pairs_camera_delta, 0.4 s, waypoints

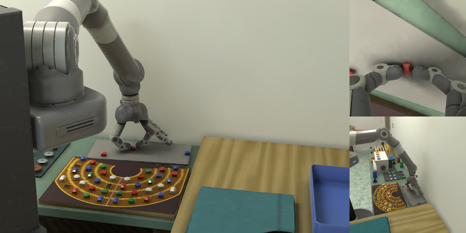R -145 110 2056, 3 92 39, 94 -16 30, 16, tips 0 -21 158, 30 125 157, 0 18 160, -30 123 158. Base. Camera 892, 2 -93 -37

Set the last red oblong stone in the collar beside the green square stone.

position x=+0 y=+0 z=+0 grip=-13 thumb thumb_x=+0 thumb_y=+6 thumb_z=+0 index index_x=+0 index_y=+0 index_z=+0 middle middle_x=+0 middle_y=-8 middle_z=+0 ring ring_x=+0 ring_y=+2 ring_z=-2 | base forward=+0 left=+0 turn_left=+0.0
